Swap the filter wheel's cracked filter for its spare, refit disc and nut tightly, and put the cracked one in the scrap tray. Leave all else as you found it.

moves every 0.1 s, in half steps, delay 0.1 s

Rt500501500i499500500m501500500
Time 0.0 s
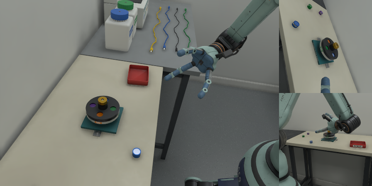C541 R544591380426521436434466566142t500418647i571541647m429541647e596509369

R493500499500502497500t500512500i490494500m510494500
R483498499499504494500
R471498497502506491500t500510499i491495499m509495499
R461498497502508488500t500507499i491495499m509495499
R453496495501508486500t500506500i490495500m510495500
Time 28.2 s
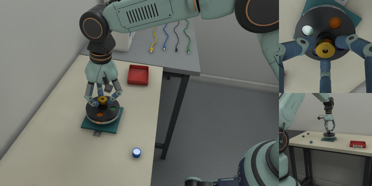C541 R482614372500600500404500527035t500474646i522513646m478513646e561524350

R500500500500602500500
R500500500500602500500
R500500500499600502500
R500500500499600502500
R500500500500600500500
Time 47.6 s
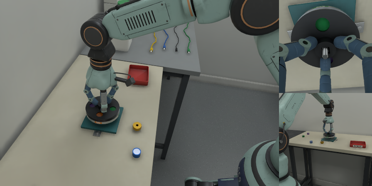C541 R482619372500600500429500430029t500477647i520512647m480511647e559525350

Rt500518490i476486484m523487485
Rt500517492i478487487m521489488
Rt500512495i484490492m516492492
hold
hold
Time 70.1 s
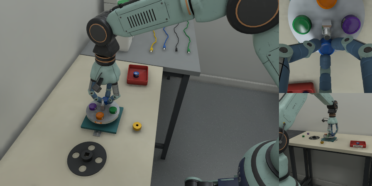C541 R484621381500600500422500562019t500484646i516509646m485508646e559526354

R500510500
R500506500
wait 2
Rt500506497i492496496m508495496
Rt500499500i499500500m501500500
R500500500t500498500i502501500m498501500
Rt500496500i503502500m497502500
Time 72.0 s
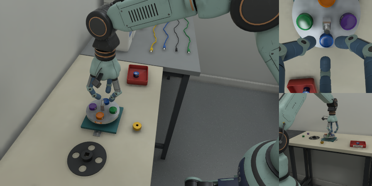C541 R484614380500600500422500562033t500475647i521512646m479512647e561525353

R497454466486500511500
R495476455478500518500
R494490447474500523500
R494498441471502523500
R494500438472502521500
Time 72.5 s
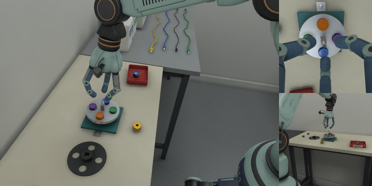C541 R482606368486597483422499562033t500475647i521512646m479512647e568518351

R493500435472500521500
R495500434471500523500
R495502437473502524500
R495506439473502524500
R496512445472500521500
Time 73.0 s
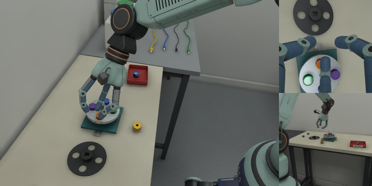C541 R480605350466585460423499564033t500475647i521512646m479512647e573514349

R497516453472500521500
R496528461478500518500
R495548465487500510500
R494554472
R497548485
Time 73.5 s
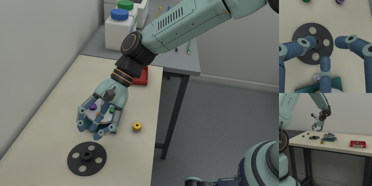C541 R479614338455570445423500564033t500475647i521512646m479512647e571515349

R501532496
hold
hold
hold
hold
R498502499507500495500t500493500i506503500m494504500
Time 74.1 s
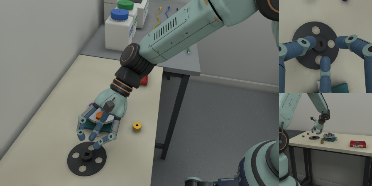C541 R479619337455570445423500564033t500475647i521512646m479512647e568518350

R497504495513500490500
R495504493518500484500
R494506492522500479500
R492508491525500479500
R492508491528500479500
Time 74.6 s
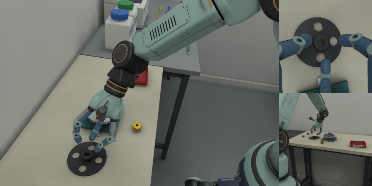C541 R478620336463581455423501564046t500469647i527515646m473516647e568517347

R492506491529500477500
R492506491526500477500
R494508492526500477500
R495510493527502476500
R495508493527502476500
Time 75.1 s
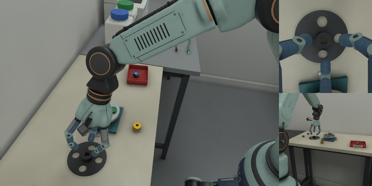C541 R477623334482596478423500563047t500468647i527515646m473516647e563521341

R494510492526500477500
R494518492521500484500
R494528492514500489500
R497534495
R498534499
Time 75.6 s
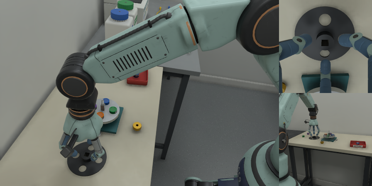C541 R475627333499600499423500564047t500468647i527515646m473516647e554529335

R502520501
R502506501
hold
hold
Rt500512500i490495500m510494500
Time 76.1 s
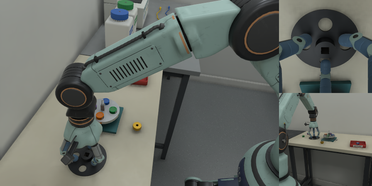C541 R475632333500600500423500564047t500468647i527515646m473516647e553530335

hold
R501500498t500506500i496498500m505497500
Rt500507497i492495497m509495496
Rt500514493i483490491m518489490
Rt500521489i474485484m526485484
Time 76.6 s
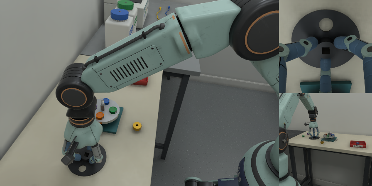C541 R475632333500600499423500564028t500479646i519511646m481511646e553530335

hold
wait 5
R500498500
R500494500
R500480500
R500462500
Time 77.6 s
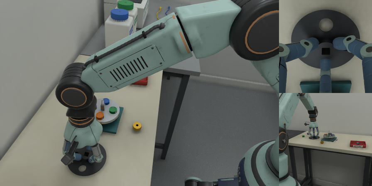C541 R475631333500600499423500564026t500480646i518511646m482511646e553530335

R502444501
R500428503
R501422514
R506428533501498498500
R510442557
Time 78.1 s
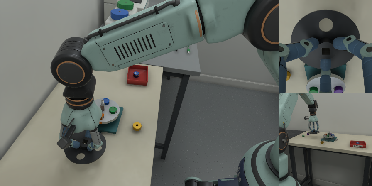C541 R476616334500600499423500564026t500480646i518511646m482511646e558525336

R514464578500498500500
R515482592500498500500
R517494599
R517498599501498498500
R516500591
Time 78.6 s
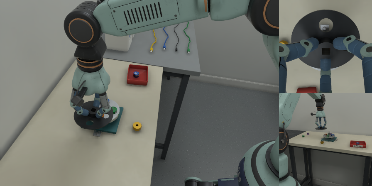C541 R479607355500600499422500562026t500480646i518511646m482511646e562522343

R513506575502498501500
R508514548502498501500
R505514525
R501508508
hold
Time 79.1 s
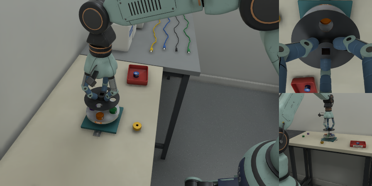C541 R482609372500600500421500561026t500480646i518511646m482511646e562523349

hold
hold
R500502500
R500504500
R500508500
R500510500
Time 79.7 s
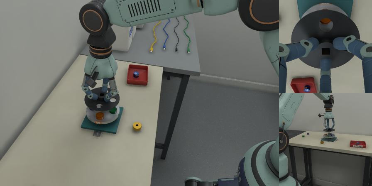C541 R482610372500600500421500561026t500480646i518511646m482511646e562523350

R501512498
R501512498
R500510500
R500510500
R500512500i475486484m524485484
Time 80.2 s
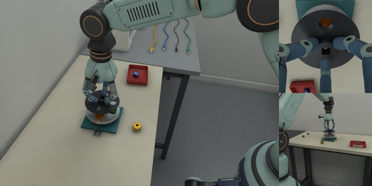C541 R482613372500600500421500561026t500480646i518511646m482511646e561523350

R500510500
R500510500
R500510500
R500512500
R500512500
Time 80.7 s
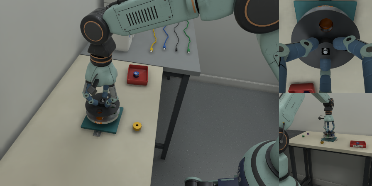C541 R482616372500600500421500561026t500480646i518511645m481511646e561524350

R500510500
R500510500
R500512500
R500510500
R500506500
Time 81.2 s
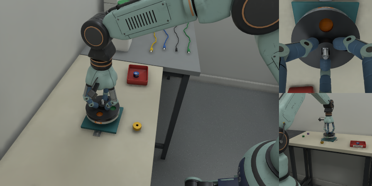C541 R482619372500600500421500561026t500480646i518511645m481510646e560525350

R500502500
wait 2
Rt500510496i487492494m513492494
Rt500501500i499500500m501500500
R500500500t500498500i502501500m498501500
Rt500496500i503502500m497502500
Rt500493500i506503500m495503500
Rt500493500i506503500m495503500
hold
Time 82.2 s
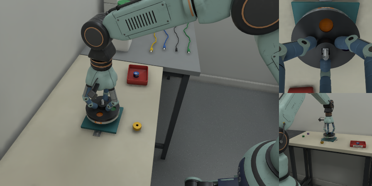C541 R482619372500600500421500561035t500475646i522513646m478513646e560525350

Ri502501500
Ri501500501
hold
R500488500
R500468500
R506454499499500502500
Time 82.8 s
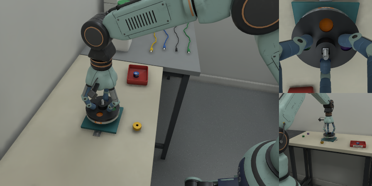C541 R482618372500600500421500561044t500470646i526515647m474515646e560525350

R518446497495500503500
R532452495487502510500
R542472496480504518500
R549488494476506519500
R555496493475506521500
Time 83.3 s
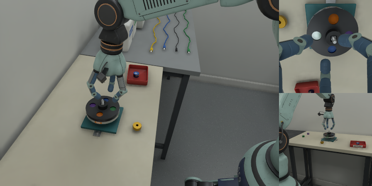C541 R488607371492599491422499562044t500470646i526515647m474515646e570516349

R558500493474506523500
R558502493474504523500
R555504493474504523500
R552506493475506521500
R546510494475506521500
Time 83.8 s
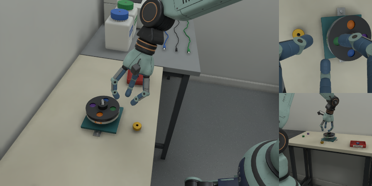C541 R503607368470590468425499567044t500470646i526515647m474515646e585507349

R541514494474504523500
R538524495478504518500
R538542495487502510500
R531550494
R514544496
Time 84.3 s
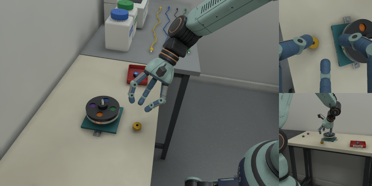C541 R514612366454576454429500570044t500470646i526515647m474515646e588506352

R503532500500500500500
hold
hold
hold
R498502499505500494500
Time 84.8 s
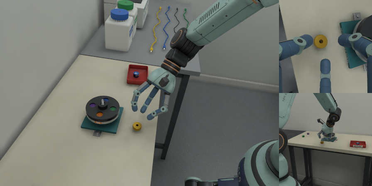C541 R515619366454575453429500570044t500470646i526515647m474515646e586508354

R495506496513500487500
R494508492521500481500
R492508491525500476500
R490508490526500475500
R489508491526500475500
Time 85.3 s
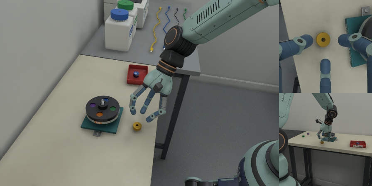C541 R515621365465587464428500570044t500470646i526515647m474515646e586507350

R489508491526500475500
R491508492527502473500
R492510491527502473500
R494512492524500473500
R492518494520500478500
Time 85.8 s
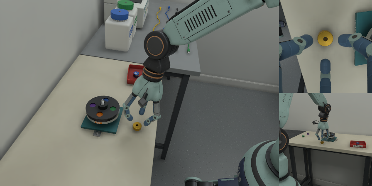C541 R513624363488599488429500570044t500470646i526515647m474515646e583508346

R492526494515500484500
R497534495509500492500
R500536497
R500522500
hold
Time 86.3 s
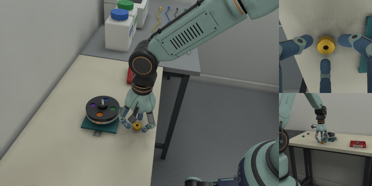C541 R512631363500600500429500570044t500470646i526515647m474515646e575512345

hold
hold
R500502500t500511501i489494500m510495501
hold
R500502500t500505500i496498499m504497500
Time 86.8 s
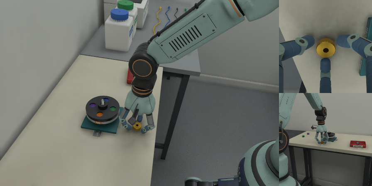C541 R512632363500600500429500570034t500476647i522513647m478513647e574513345

Rt500504498i493496497m506496497
Rt500508496i488493494m511493494
Rt500511495i486491493m514492493
hold
Ri488493494m512494494
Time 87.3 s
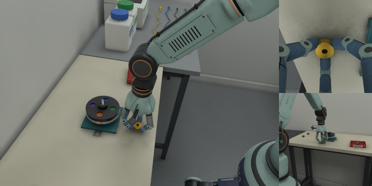C541 R512632363500600500429500570023t500480646i517510646m483510646e574513345

R497496500
R499488502m511493494
R500472500500496500500
R501452498500492500500
R497432500500488500500i487492493m512492493
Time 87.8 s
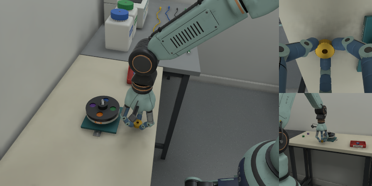C541 R512628363500600500427500568023t500480646i517510646m483510646e576512345

R493422502500484500500t500512494i485491491m514491492
R485430506500480500500t500514493i483490490m516490491
R474442510500476500500i482489490
R472462509500472500500i483489490
R477480507501466498500
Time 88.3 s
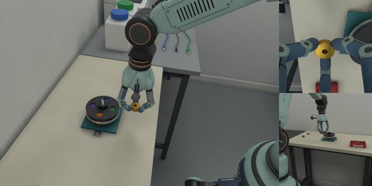C541 R508610364499600500416499554022t500480646i516510645m483510645e582508343

R478488508501464498500
R478490508500464500500
R475492508500464500500
R474494510500464500500
R471498510500466500500
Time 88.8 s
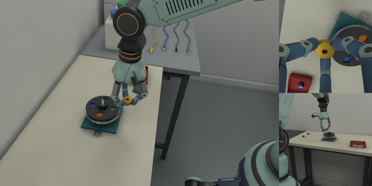C541 R501607366500600500403500522022t500480646i516510645m483510645e578510344

R470500512500466500500
R468500510502464501500
R468500510502464501500
R468500510500466500500
R467500512500466500500
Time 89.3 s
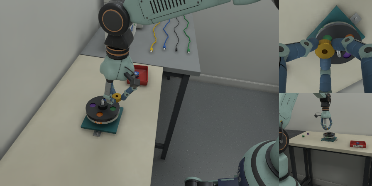C541 R493607369500600500401500489022t500480646i516510645m483510645e572514346

R467500512500464500500
R468500510500464500500
R471502510502466501500t500514493i484488490m516489490
R478504508502470501500
R482508506500478500500
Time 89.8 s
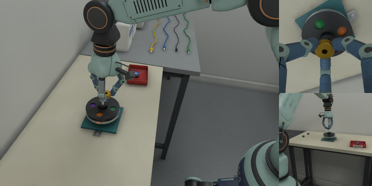C541 R484607372500600500409500458022t500480646i516509645m483509645e565520349

R486514504500488500500
R493512502t500515493i483489490m515489491
hold
hold
hold
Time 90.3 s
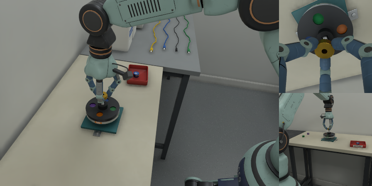C541 R482609372500600500413500450022t500480646i516509645m483509645e562523349

hold
R500500500
R498504499
R498508499
R500510500
R500510500
R500510500
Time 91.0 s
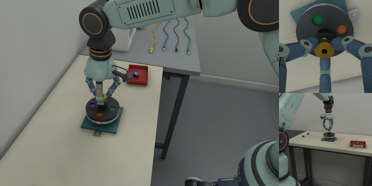C541 R482611372500600500413500450022t500480646i516509645m483509645e562523349

R501512498
R501512498m514489492
R500508500
R500504500
hold
